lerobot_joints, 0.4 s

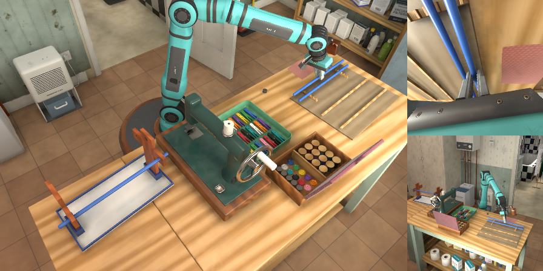R joints -25 3 99 8 58 -55, 686 317 39, 24 25 -94, -95 26 -17, 10. Camera 878 -945 996, -35 53 -77, 83 55 0
{"j1.pos": -24.6, "j2.pos": 3.4, "j3.pos": 99.5, "j4.pos": 8.5, "j5.pos": 58.2, "j6.pos": -54.7, "grip.pos": 9}

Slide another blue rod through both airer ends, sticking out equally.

{"j1.pos": -21.7, "j2.pos": -2.4, "j3.pos": 99.1, "j4.pos": 3.0, "j5.pos": 63.5, "j6.pos": -38.8, "grip.pos": 0}
